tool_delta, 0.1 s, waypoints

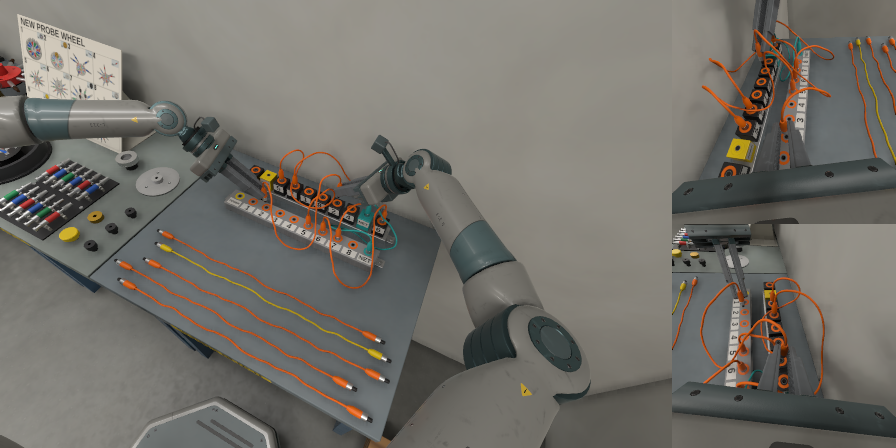R 62 559 543, -54 70 46, 65 0 76, 13. L -152 590 549, 70 70 -13, -18 0 -98, 13. Base. Camera 682, 6 79 61, 100 -8 0

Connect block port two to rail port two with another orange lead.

R489499510500500500487 L489501511500500500487 B501499499
